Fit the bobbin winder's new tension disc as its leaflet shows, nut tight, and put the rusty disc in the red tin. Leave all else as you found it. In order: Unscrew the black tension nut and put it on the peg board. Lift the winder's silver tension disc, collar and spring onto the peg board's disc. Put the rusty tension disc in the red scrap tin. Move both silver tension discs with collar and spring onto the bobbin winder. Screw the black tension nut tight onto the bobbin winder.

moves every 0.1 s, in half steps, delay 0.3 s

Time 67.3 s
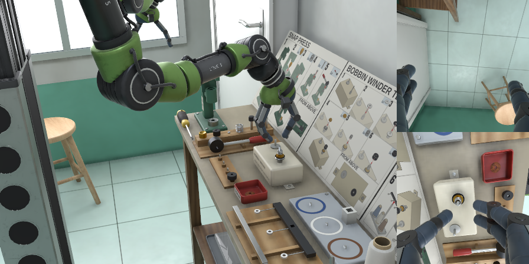C526 R542642538498600500403498477029t500477646i512523647m488523647e465580474 L445621702500600500403500477126t500575645i512426647m488426647e439562622

R384554488
R408568491
R440580493
R468578495
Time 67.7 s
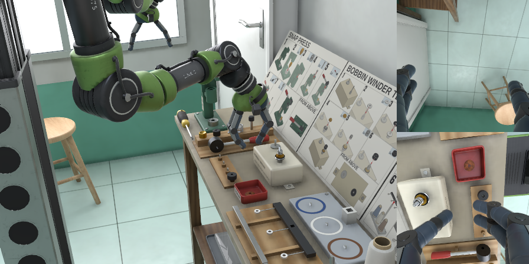C526 R522647536499600499403499477029t500477646i512523647m488523647e453582464 L445621702500600500403500477126t500575645i512426647m488426647e439562622

R488568497
R496548499
hold
hold
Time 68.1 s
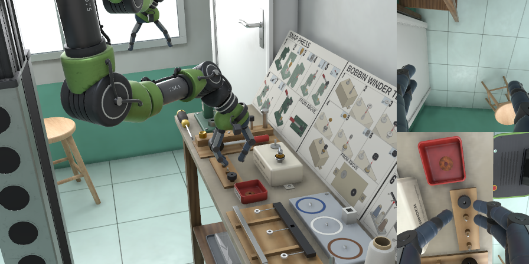C526 R515658536498600499403498477029t500477646i512523647m488523647e451582462 L445621702500600500403500477126t500575645i512426647m488426647e439562623

R498500498
hold
hold
R498510498
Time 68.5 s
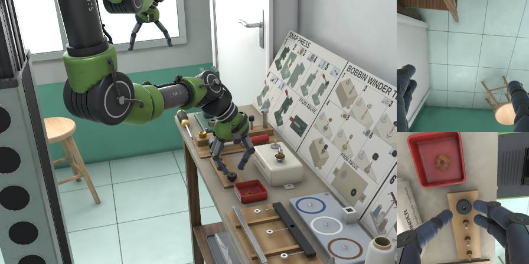C526 R514663536498600500403498477029t500477646i512523647m488523647e452582463 L445621702500600500403500477126t500575645i512426647m488426647e439562622

R498522498
R498534498
R498536498
R498528498
hold
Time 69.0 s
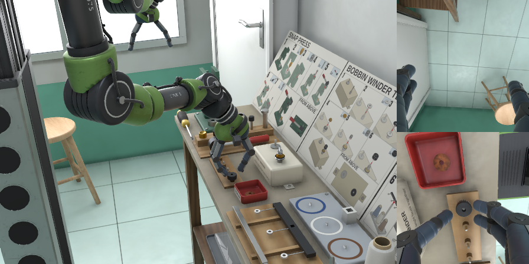C526 R514665536498600499403498477029t500477646i512523647m488523647e452582463 L445621702500600500403500477126t500575645i512426647m488426647e439562622

hold
hold
hold
Rt500505500i500494500m500495500
